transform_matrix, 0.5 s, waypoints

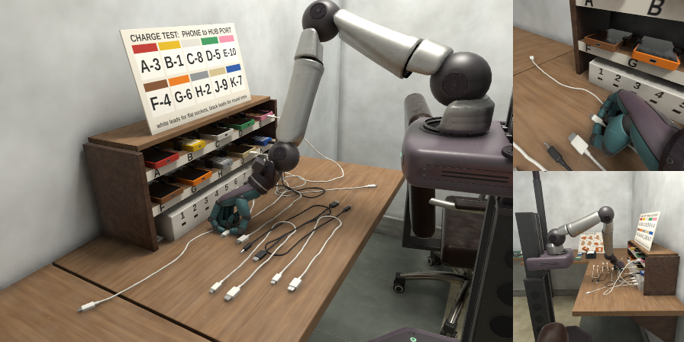R 526 234 -4, -4 49 -87, 100 8 0, 4, tips 18 33 106, 18 60 108, 7 44 74, -10 41 66, -21 39 60. Base. Camera 111 922 479, 40 -84 -37, -91 -41 -5
matrix: -0.070 0.997 -0.039 0.526 0.866 0.081 0.494 0.234 0.495 0.001 -0.869 -0.004; gripper: 0.004; thumb: 0.018 0.033 0.106; index: 0.018 0.060 0.108; middle: 0.007 0.044 0.074; ring: -0.010 0.041 0.066; little: -0.021 0.039 0.060
base: 0.000 0.000 0.000

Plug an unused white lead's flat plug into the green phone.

matrix: -0.069 0.997 -0.041 0.525 0.866 0.080 0.494 0.234 0.495 -0.001 -0.869 -0.005; gripper: 0.000; thumb: 0.019 0.041 0.103; index: 0.020 0.050 0.104; middle: 0.007 0.044 0.071; ring: -0.010 0.041 0.063; little: -0.020 0.039 0.057
